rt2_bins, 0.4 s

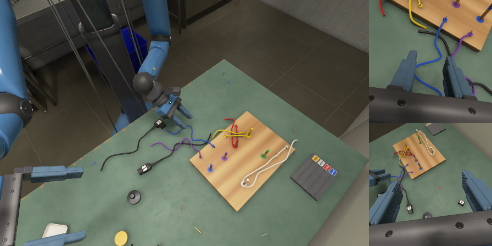R 691 -104 416, 8 81 -58, 100 -10 0, 94. L 431 197 82, 55 49 -68, 66 -75 -1, 42. Base. Camera 811 56 762, -48 17 -86, 38 92 -3

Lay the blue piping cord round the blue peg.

0 128 128 128 128 128 128 0 91 90 128 126 130 76 140 128 128 128
